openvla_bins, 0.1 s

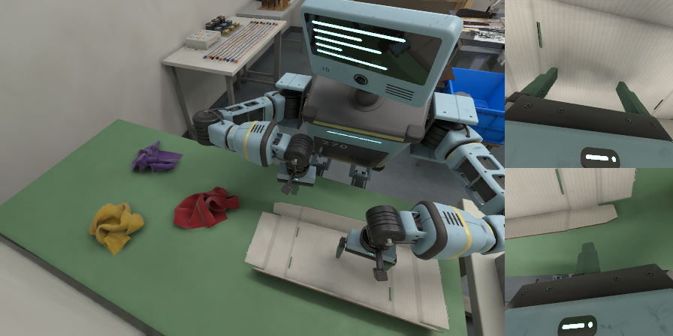R 144 78 811, 8 60 80, -97 -14 20, 0. L 315 273 696, 6 68 73, -92 -24 30, 109. Base. Camera 751, -5 -68 -73

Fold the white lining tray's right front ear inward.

127 136 138 129 130 131 0 129 132 134 128 127 127 253 128 128 128
